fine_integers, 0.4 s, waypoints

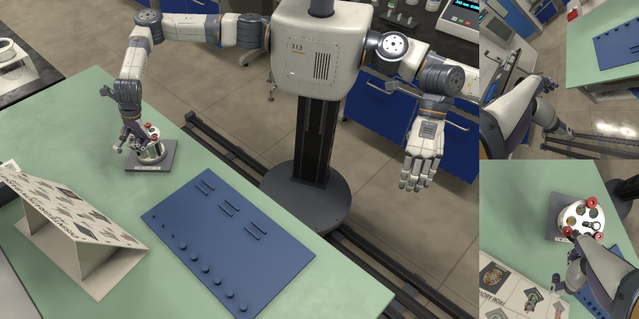R 542 -483 116, 75 -13 -65, -64 12 -76, 61, tips 15 17 107, 27 145 95, 5 41 64, -10 38 59, -21 38 54. L 448 330 257, 0 0 -100, -100 0 0, 96, tips 15 12 123, 21 -105 124, 4 -107 125, -13 -106 122, -28 -105 102. Base. Camera 1176 218 1008, -61 -29 -74, -37 93 -6
54169,-48287,11550,-15709,18803,-8586,6143,1548,1651,10680,2698,14532,9485,516,4056,6424,-983,3765,5913,-2112,3767,5431,44794,32995,25747,-22210,22211,22,9600,1475,1216,12296,2083,-10535,12370,365,-10664,12513,-1292,-10643,12153,-2771,-10473,10197,0,0,0

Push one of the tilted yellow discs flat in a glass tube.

54506,-48260,11081,-15860,18960,-8434,6217,1544,1637,10679,2698,14743,9271,515,4071,6449,-1015,3773,5928,-2050,3765,5441,44774,32994,25758,-22207,22209,18,9600,1477,1225,12330,2085,-10537,12369,371,-10719,12508,-1288,-10591,12144,-2771,-10487,10208,-4,-2,-4
